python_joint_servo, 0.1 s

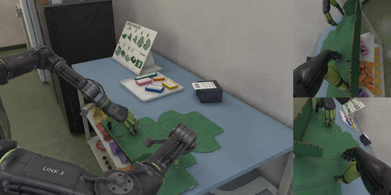R joints 72 39 -81 72 103 -47 -44, 592 -157 798, 9 6 -99, 44 89 10, 68, tips 15 6 125, 21 88 125, 4 89 125, -13 89 122, -27 88 110. L joints 83 46 -107 108 46 -39 29, 502 131 774, 19 13 -97, -64 77 -2, 96, tips 15 13 122, 21 -104 124, 4 -107 125, -13 -107 122, -28 -104 102. Torso joints 343. Base. Camera 190 -745 1437, 39 78 -48, 88 -47 -3
right.servo_j([1.251, 0.688, -1.415, 1.252, 1.801, -0.815, -0.770])
right.gripper.move(0.068)
right.move_thumb(0.015, 0.006, 0.125)
right.move_index(0.021, 0.088, 0.125)
right.move_middle(0.004, 0.089, 0.125)
right.move_ring(-0.013, 0.089, 0.122)
right.move_little(-0.027, 0.088, 0.110)
left.servo_j([1.442, 0.803, -1.864, 1.877, 0.799, -0.685, 0.514])
left.gripper.move(0.096)
left.move_thumb(0.015, 0.013, 0.122)
left.move_index(0.021, -0.104, 0.124)
left.move_middle(0.004, -0.107, 0.125)
left.move_ring(-0.013, -0.107, 0.122)
left.move_little(-0.028, -0.104, 0.102)
torso.move(0.343)
base.move(0.000, 0.000, 0.000)

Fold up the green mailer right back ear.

right.servo_j([1.156, 0.715, -1.297, 1.212, 1.927, -0.779, -1.009])
right.gripper.move(0.059)
right.move_thumb(0.015, 0.009, 0.125)
right.move_index(0.021, 0.084, 0.125)
right.move_middle(0.004, 0.084, 0.125)
right.move_ring(-0.013, 0.085, 0.122)
right.move_little(-0.028, 0.086, 0.110)
left.servo_j([1.393, 0.796, -1.854, 1.894, 0.673, -0.728, 0.579])
left.gripper.move(0.088)
left.move_thumb(0.015, 0.008, 0.123)
left.move_index(0.023, -0.091, 0.127)
